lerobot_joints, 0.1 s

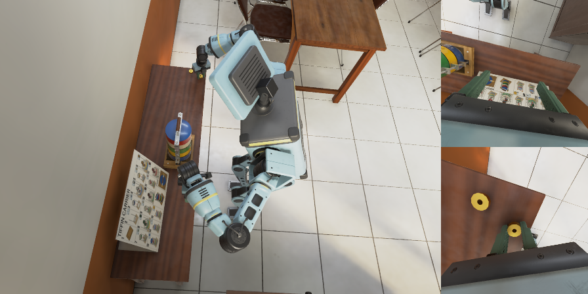R joints 114 82 -123 89 91 -57 -113, 390 -576 13, 0 1 -100, -87 -50 0, 25. L joints 129 69 -94 125 101 -95 57, 390 311 269, -1 -1 -100, 0 100 -1, 100. Torso joints 431. Base. Camera 354 791 1586, -7 -47 -88, -99 -4 10
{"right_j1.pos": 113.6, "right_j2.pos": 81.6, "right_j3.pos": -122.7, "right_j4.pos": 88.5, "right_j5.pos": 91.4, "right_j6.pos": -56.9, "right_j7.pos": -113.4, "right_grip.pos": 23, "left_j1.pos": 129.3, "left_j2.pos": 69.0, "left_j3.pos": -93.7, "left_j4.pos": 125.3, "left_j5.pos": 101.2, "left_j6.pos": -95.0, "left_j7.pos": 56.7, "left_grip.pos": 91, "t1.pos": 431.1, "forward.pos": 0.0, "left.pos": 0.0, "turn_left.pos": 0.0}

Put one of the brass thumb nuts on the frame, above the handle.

{"right_j1.pos": 114.0, "right_j2.pos": 82.0, "right_j3.pos": -122.4, "right_j4.pos": 89.0, "right_j5.pos": 91.1, "right_j6.pos": -57.7, "right_j7.pos": -113.3, "right_grip.pos": 16, "left_j1.pos": 129.3, "left_j2.pos": 69.0, "left_j3.pos": -93.7, "left_j4.pos": 125.3, "left_j5.pos": 101.2, "left_j6.pos": -95.0, "left_j7.pos": 56.7, "left_grip.pos": 91, "t1.pos": 431.1, "forward.pos": 0.0, "left.pos": 0.1, "turn_left.pos": 0.0}
